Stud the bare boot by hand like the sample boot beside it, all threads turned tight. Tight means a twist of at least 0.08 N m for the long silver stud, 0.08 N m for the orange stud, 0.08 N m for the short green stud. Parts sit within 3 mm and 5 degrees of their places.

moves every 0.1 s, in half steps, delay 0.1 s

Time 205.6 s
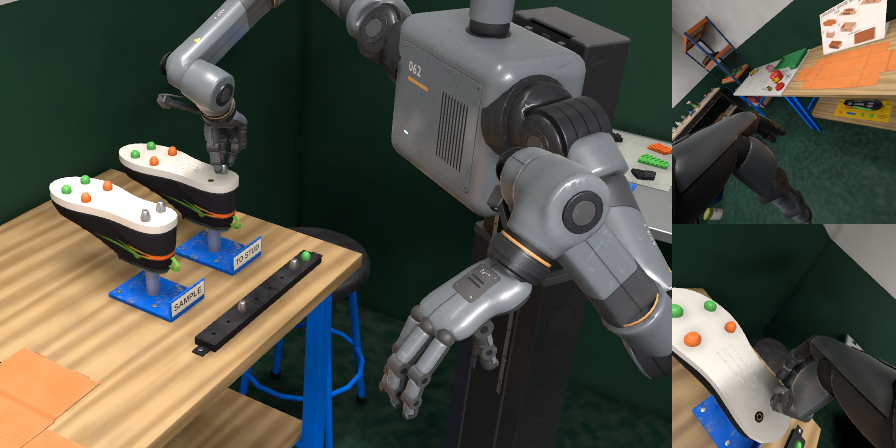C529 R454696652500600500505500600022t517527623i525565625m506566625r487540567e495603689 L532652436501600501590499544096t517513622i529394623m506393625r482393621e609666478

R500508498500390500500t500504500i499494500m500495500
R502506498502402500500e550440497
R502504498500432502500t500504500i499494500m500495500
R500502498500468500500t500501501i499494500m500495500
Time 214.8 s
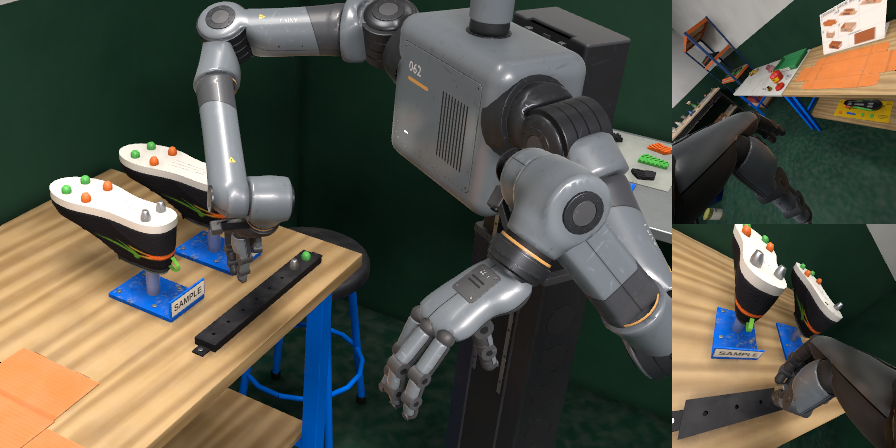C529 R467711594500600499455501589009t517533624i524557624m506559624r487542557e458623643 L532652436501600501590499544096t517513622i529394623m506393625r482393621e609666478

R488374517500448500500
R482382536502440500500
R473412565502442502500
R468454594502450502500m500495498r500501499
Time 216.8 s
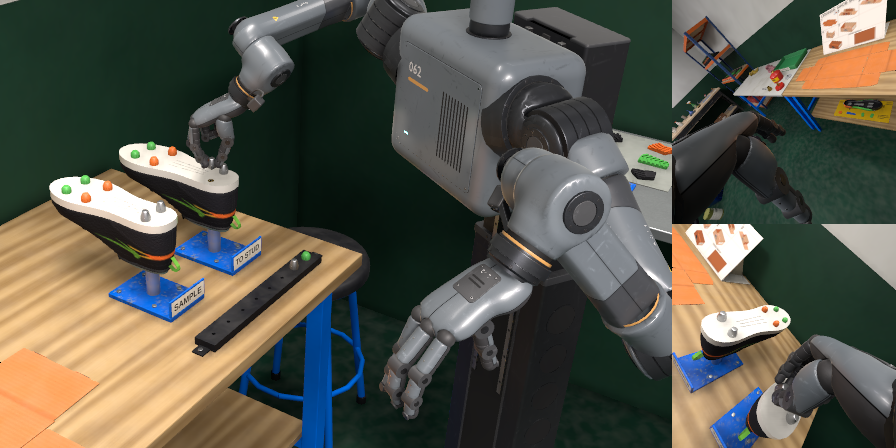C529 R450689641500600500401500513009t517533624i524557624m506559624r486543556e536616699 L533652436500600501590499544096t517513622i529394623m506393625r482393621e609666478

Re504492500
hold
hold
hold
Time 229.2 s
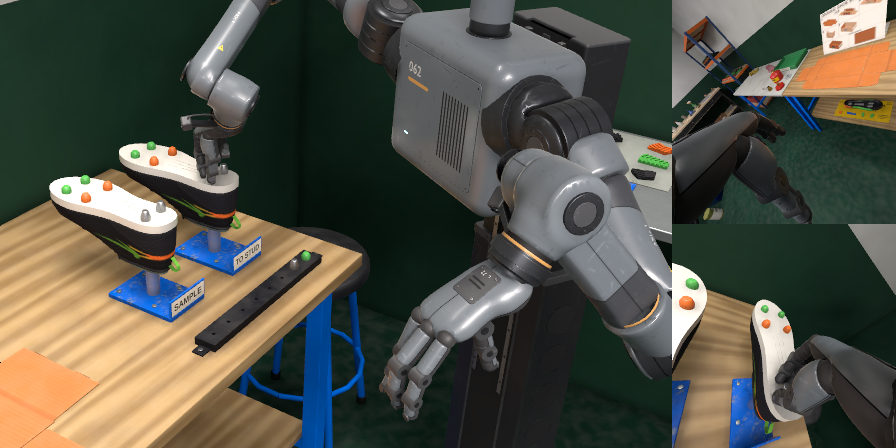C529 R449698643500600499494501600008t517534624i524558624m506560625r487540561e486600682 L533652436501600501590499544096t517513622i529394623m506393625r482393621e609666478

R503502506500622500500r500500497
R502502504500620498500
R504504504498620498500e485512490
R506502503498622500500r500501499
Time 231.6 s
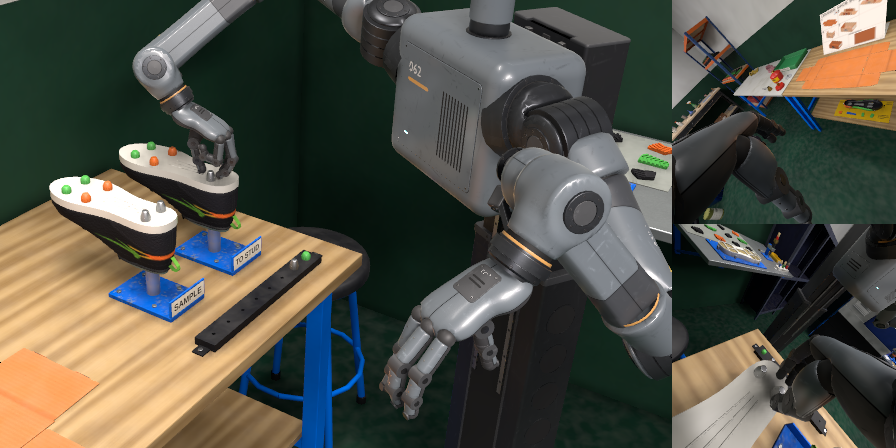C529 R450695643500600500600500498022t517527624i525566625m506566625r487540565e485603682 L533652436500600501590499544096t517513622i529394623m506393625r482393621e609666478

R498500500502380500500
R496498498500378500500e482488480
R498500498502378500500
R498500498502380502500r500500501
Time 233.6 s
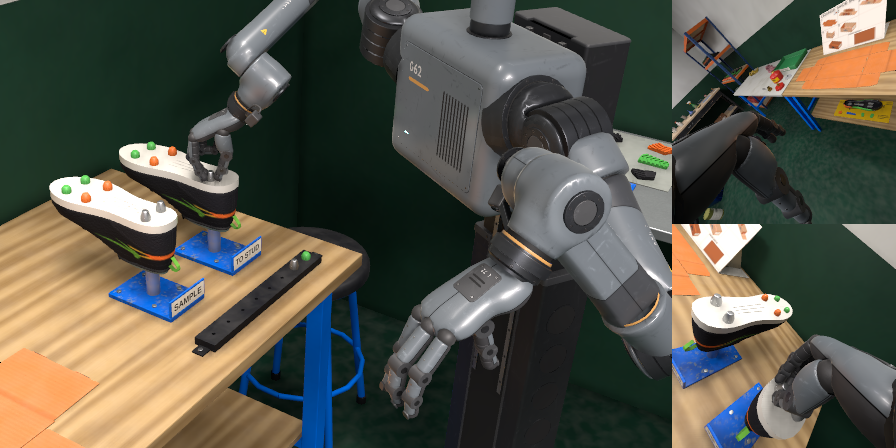C529 R450697642500600499409501541009t516533623i525558625m506560625r487540564e517601696 L533652437500600501590499544096t517513622i529394623m506393625r482393621e609666478

R496504502502612500500t502509498i499494498m500495498r500500497
R496504502502618500500t502511497i499493498m500494498r500500497
R498502502500622500500t502513496i499493498m500494498r500500497
R500504504500622500500r500500497
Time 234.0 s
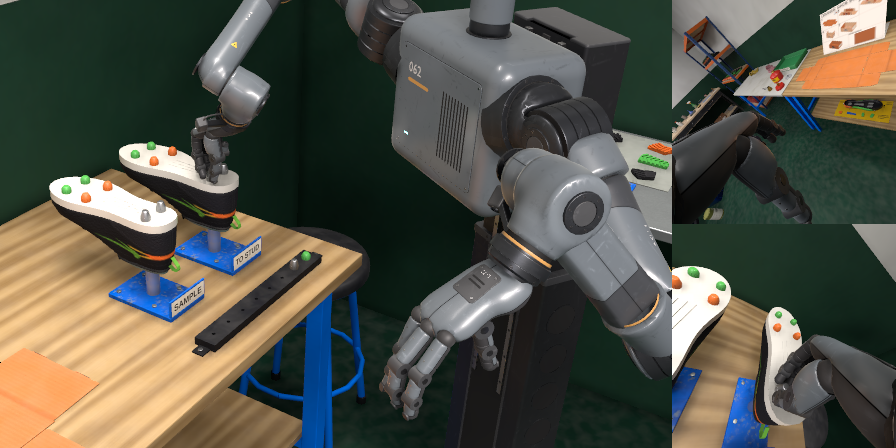C529 R450697643500600499462501592009t516533623i524557625m506559625r487540561e491600686 L533652436500600501590499544096t517513622i529394623m506393625r482393621e609666478

R500504504500620498500e430502445
R500504504500620498500r500501498
R502504504500620498500
R504504504500622498500
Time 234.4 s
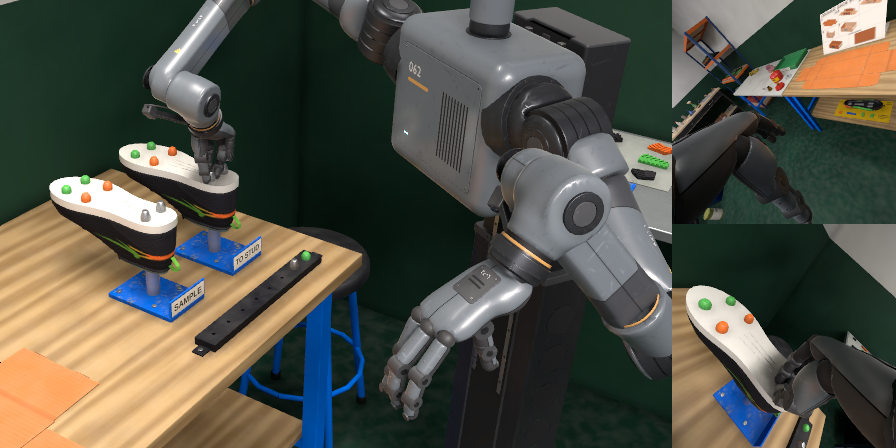C529 R450697643499600500548500588008t516533623i524557625m506559625r487541558e480601677 L533652436501600501590499544096t517513622i529394623m506393625r482393621e609666478

R504504502498622500500r500501498
R504504502498620500500
R504504502498620500500
R504504500498622500500
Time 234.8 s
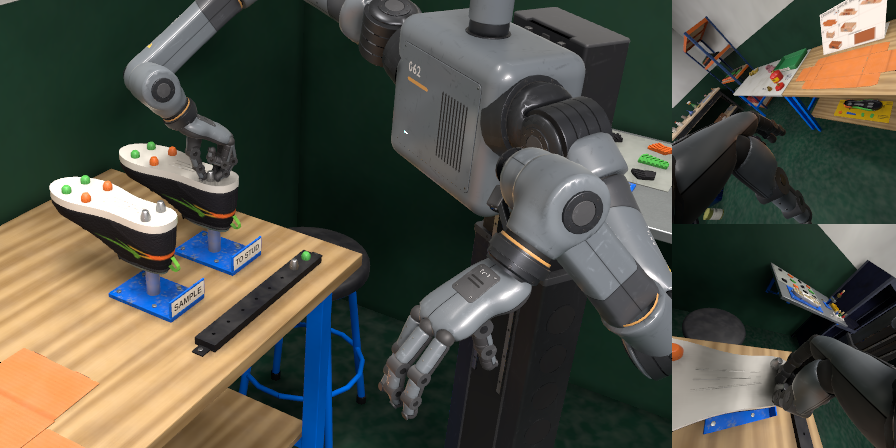C529 R450697643499600501598500518009t517533623i524557625m506559624r487542556e482604680 L532652436501600501590499544096t517513622i529394623m506393625r482393621e609666478

R504504500498622500500
R504504500496620500500
R504504498496622500500
R504504498498622500500
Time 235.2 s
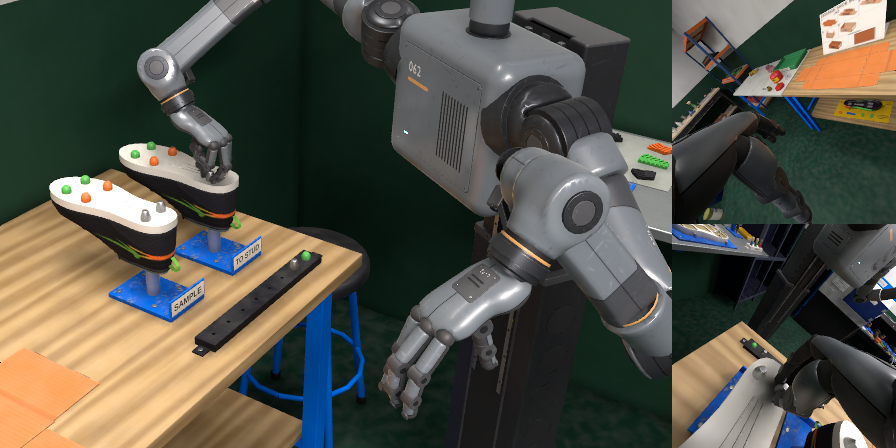C529 R451697643500600501575501434009t517532623i524557625m506558624r487542556e493603688 L532652437501600501590499544096t517513622i529394623m506393625r482393621e609666478

R502504498498622500500
R500502498498618500500t501507498i500497499m500498499e592488532
R500500498498610500500t501500500i500501500m500499500
R500498498498558500500t500499500i500501500m500501500
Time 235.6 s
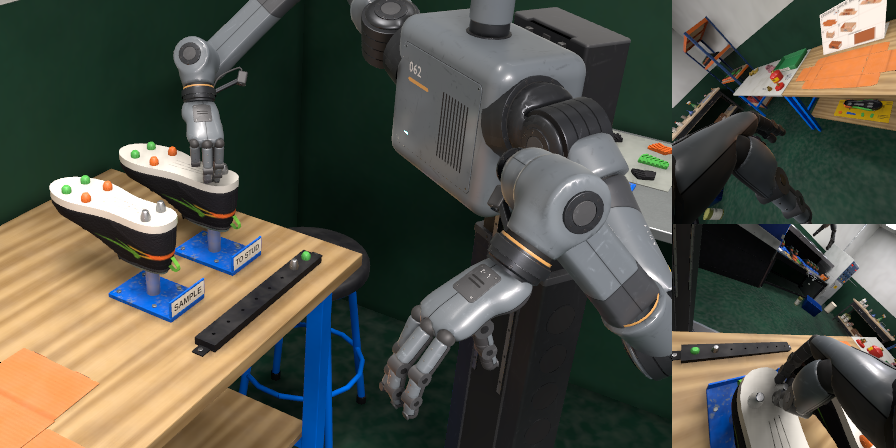C529 R451697643500600501500501400010t516531624i524557625m506559625r487542556e512600695 L533652436501600501590499544096t517513622i529394623m506393625r482393621e609666477

R500494502500478500500t500499500i500502500m500502500
R498494502500416500500t500498500i500502500m500502499
R496494502500388500500t500497500i500503500m500502499
R496494502500380500500t500496500i501507500m500505500r500499504
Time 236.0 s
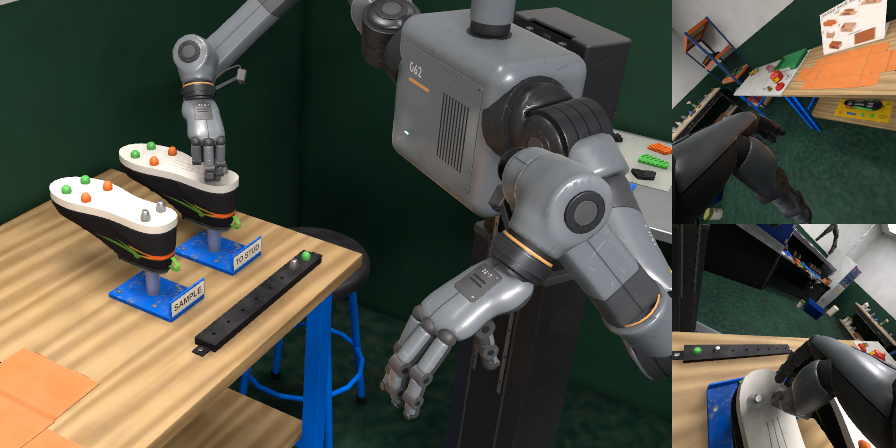C529 R451696643500600500553500415016t516529624i525560625m506562624r487542556e503601692 L532652436501600501590499544096t517513622i529394623m506393625r482393621e609666477

R498492502500380500500t500498500r500498506
R498492502502380500500r500498506e427506459
R498494502502380502500r500500506
R496496500502380500500
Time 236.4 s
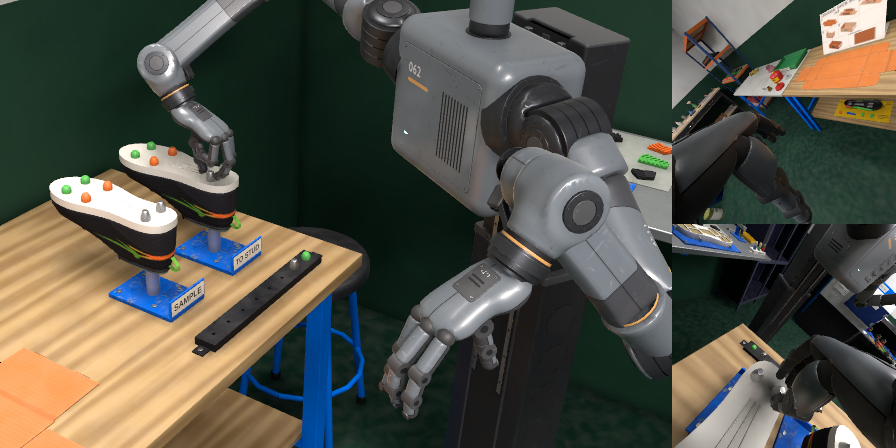C529 R451695643499600500599501487022t516527624i525566625m506566625r487540564e488603684 L533652436501600501590499544096t517513622i529394623m506393625r482393621e609666478

R496500500502378500500r500500503
R496500500502378500500
R496500500502378500500r500500501e482492482
R498500498502378500500
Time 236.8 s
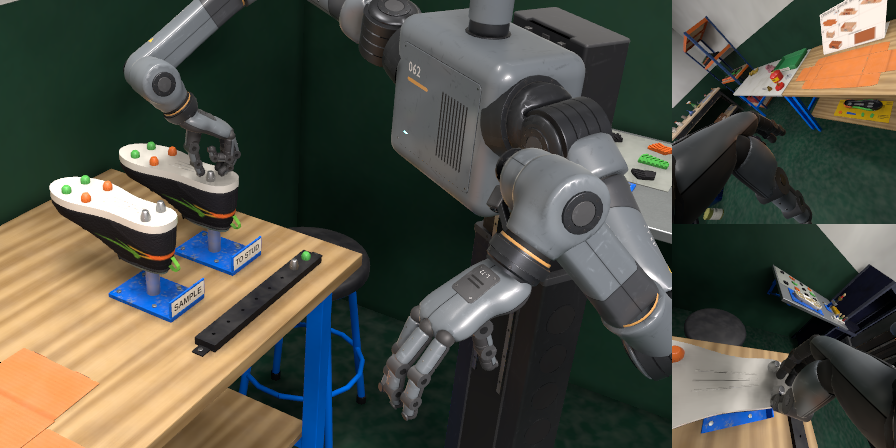C529 R450695644500600499572500569022t516527624i525566625m506566625r487540566e481602679 L532652436501600501590499544096t517513622i529394623m506393625r482393621e609666478

R498498496502380502500
R498498498500378502500
R498498498500380500500
R500502498502380500500
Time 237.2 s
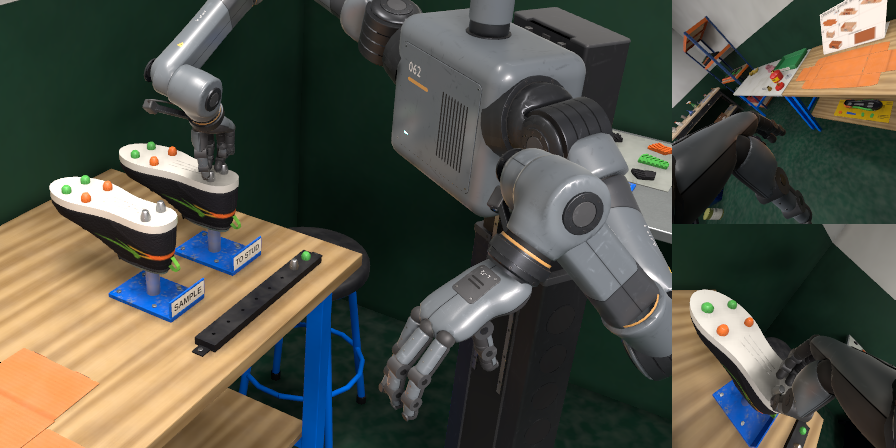C529 R449695643501600499491501600022t516527624i525566625m506566625r487540567e486601682 L532652436501600501590499544096t517513622i529394623m506393625r482393621e609666477

R500506498502380502500
R502508496500380502500
R504510496500380500500e619502558
R504508498500384500500t500505500i500495500m500495500
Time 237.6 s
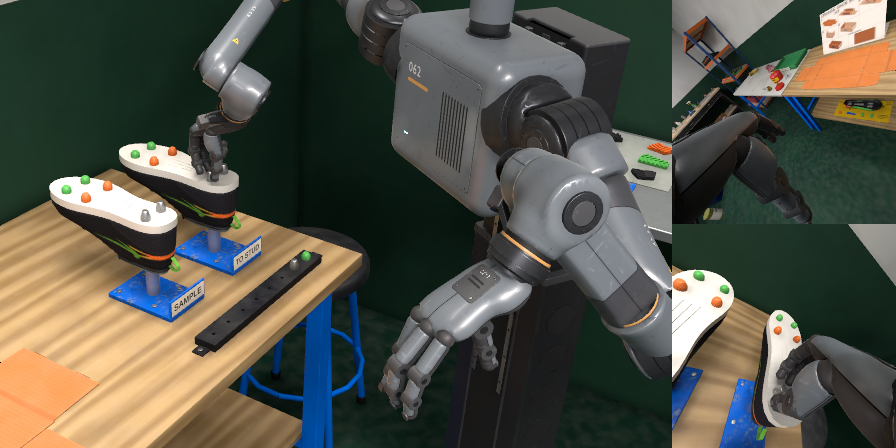C529 R449696643501600500423500564022t516527624i525566625m506566625r487540567e504600692 L532652436501600501590499544096t517513622i529394623m506393625r482393621e609666477

R504508498498392500500
R502504502500420502500t500505500i499495500m500495500
R500500502498462502500t500505500i499494500m500495500
Rt500499500m500495500
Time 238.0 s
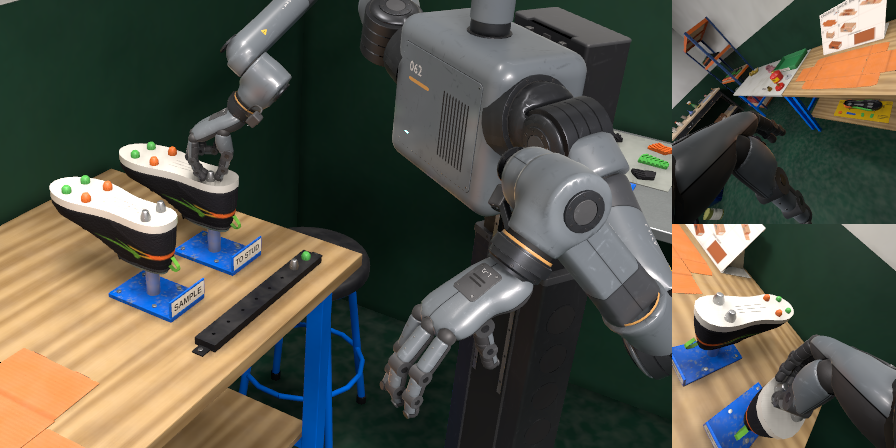C529 R450697642500600501401500511012t517532624i525560625m506560625r487540567e522599696 L533652437500600501590499544096t517513622i529394623m506393625r482393621e609666478

Rt500499500i499494500m500499500
R500502500t501507498i500498499m500498499
R502504500500524500500t502513496i500497498m500497498r500500497
R500504500500564498500t502517495i500496497m500495497e435512493
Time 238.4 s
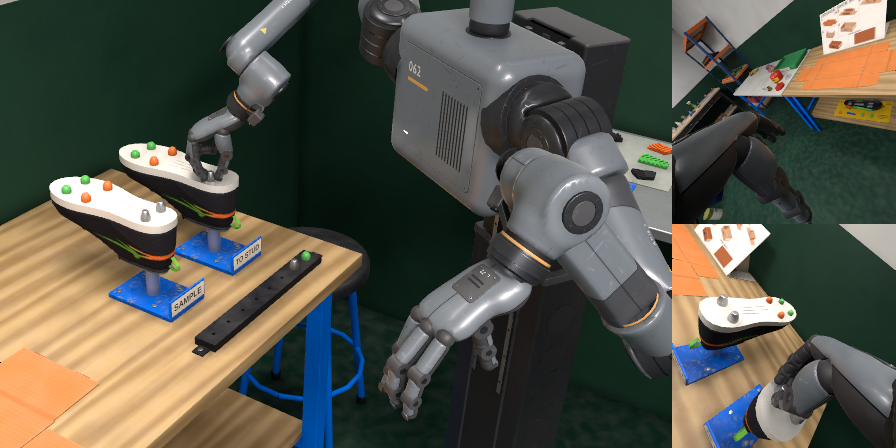C529 R450697642500600500402500518010t517532624i524558625m506559625r487540566e520599696 L533652437500600501590499544096t517513622i529394623m506393625r482393621e609666478

R498504500498596498500t502515496i500494498m500494497r500500497
R496504500500612500500t501513497m500493497r500500497
R496504502502620500500r500500497
R496504504502622500500r500500497
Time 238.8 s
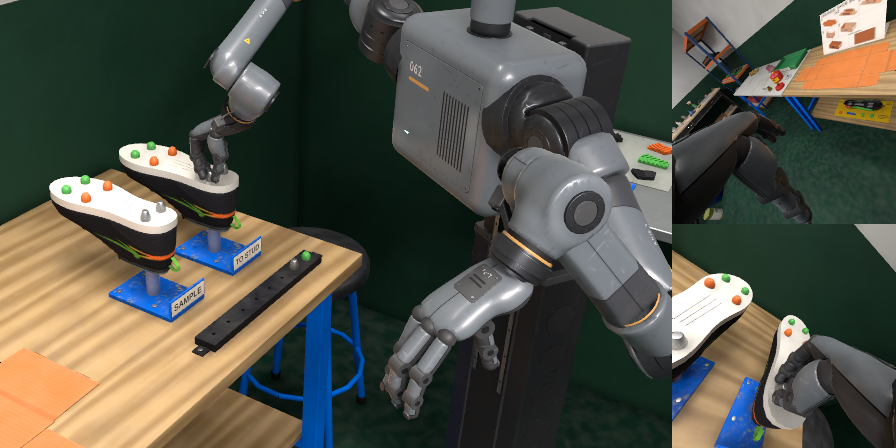C529 R450697643500600499442501581009t516533624i524558625m506559624r487540562e496600689 L533652436500600501590499544096t517513622i529394623m506393625r482393621e609666478

R498504504500622500500
R500504504500622500500t502513496r500501497e432502449
R500504504500622498500
R500504504500622498500
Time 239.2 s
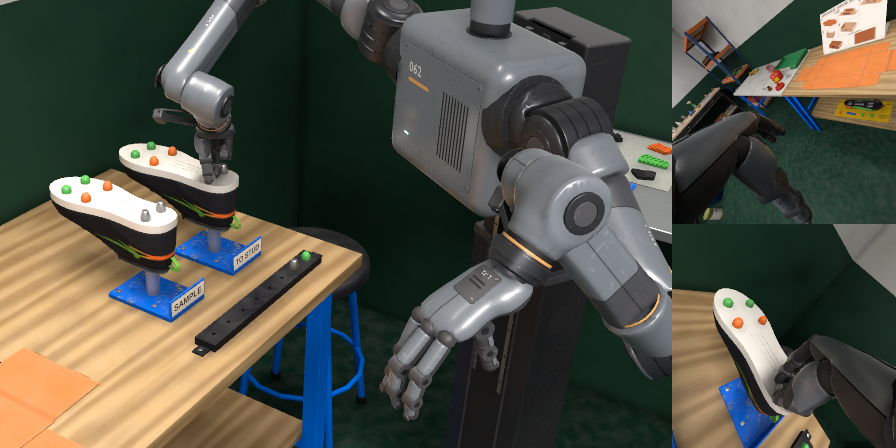C529 R450697643500600500538500593008t516534624i524558625m506559624r487541558e481601678 L533652436500600501590499544096t517513622i529394623m506393625r482393621e609666478

R504504504500622498500r500501498
R504504504498620500500
R504504502498622500500
R504504502498622500500e520506520
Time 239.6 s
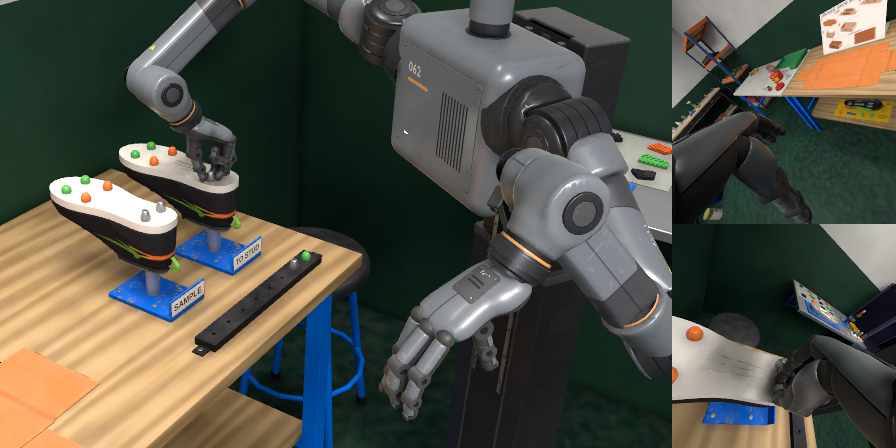C529 R450697643499600500596501529009t517533624i524558625m506559624r487542557e481604679 L532652436501600501590499544096t517513622i529394623m506393625r482393621e609666478

R504504500498622498500
R504504500498622498500
R504504500498622500500
R504504498498622500500
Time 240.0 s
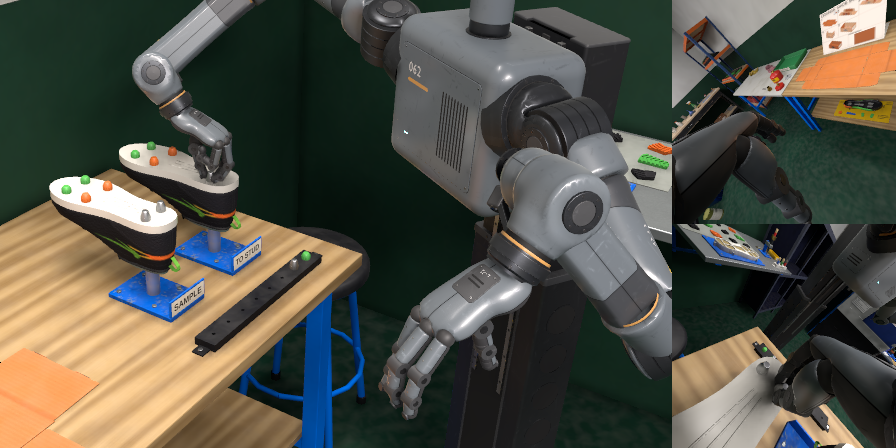C529 R450697643499600500588501453009t517533624i524558625m506559624r487542557e490603686 L532652436501600501590499544096t517513622i529394623m506393625r482393621e609666477

R504504498498622500500
R502504498498622500500
R502502498498618498500t501507498i500497499m500497499e588488531
R500500498498612498500t501500500i500501500m500499500
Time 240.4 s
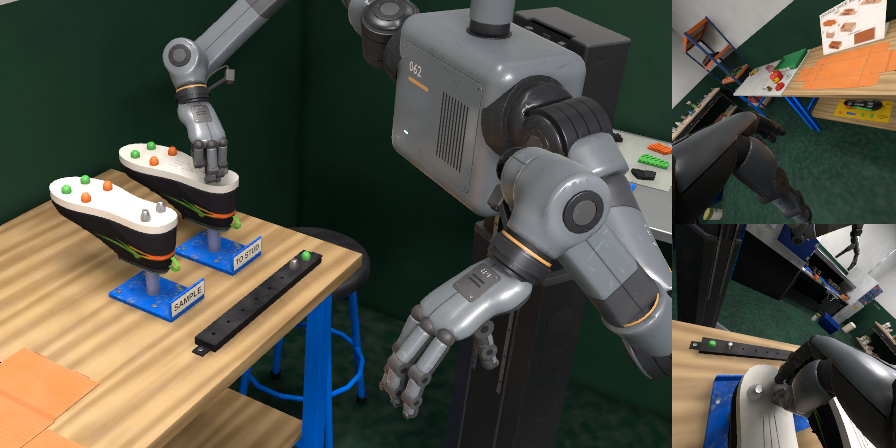C529 R451697643500600501520501402009t516533624i524558625m506559624r487542557e507600693 L533652436501600501590499544096t517513622i529394623m506393625r482393621e609666477

R500498498498566500500t500499500m500501500
R500496500498492500500t500499500i500502500m500502500
R500494500500432500500t500498500i500502500m500502499
R496494502500402500500t500497500i500503500m500502500
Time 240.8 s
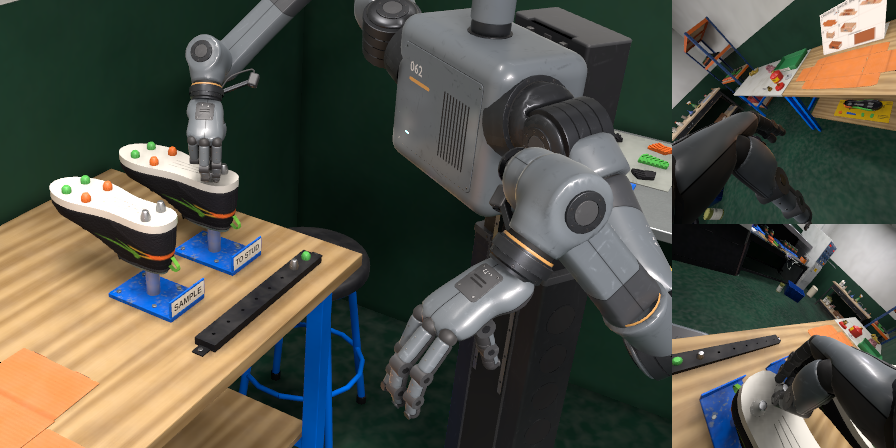C529 R451696643500600500524500403014t516530624i525560625m506561624r487542557e509600694 L533652436500600501590499544096t517513622i529394623m506393625r482393621e609666478

R496492502500392500500t500495500i501507500m500505500r500499504
R498492502500390500500t500497500r500499505
R500492502502388500500t500499500r500499505
R498494500502388500500i500501500r500499506
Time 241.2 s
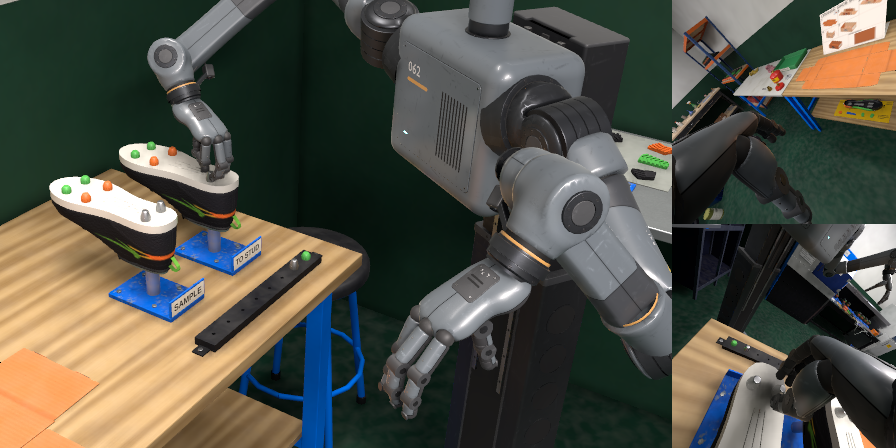C529 R451695643499600500588500452022t516527624i525566625m506566624r487541562e493603688 L533652436501600501590499544096t517513622i529394623m506393625r482393621e609666478

R496498500502388500500r500499505e442506462
R496500500502390500500
R496498500502388500500r500500502
R498498500502388500500e473492475
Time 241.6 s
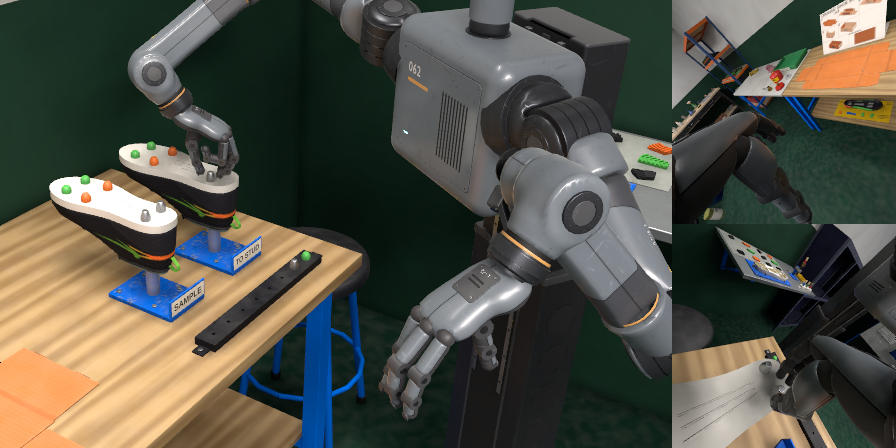C529 R450695644500600499598500521022t516527624i525566625m506566624r487540566e483603681 L532652436501600501590499544096t517513622i529394623m506393625r482393621e609666478

R498498498502386502500
R498498498502386502500
R498502498502388502500
R498506498502388500500
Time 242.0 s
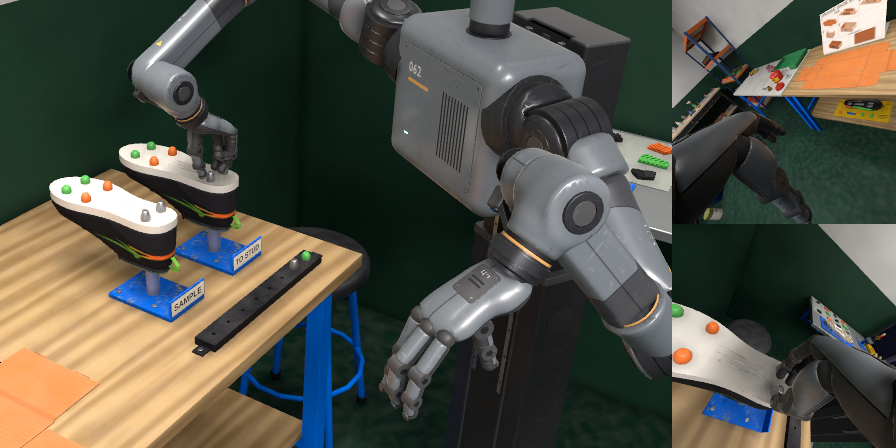C529 R450695643500600499550501587022t516527624i525566625m506566624r487540567e482602679 L533652436501600501590499544096t517513622i529394623m506393625r482393621e609666478

R498508498502390500500
R498508498500390502500
R500510498500396502500t500506500i500495500m500496501
R502508498500410500500
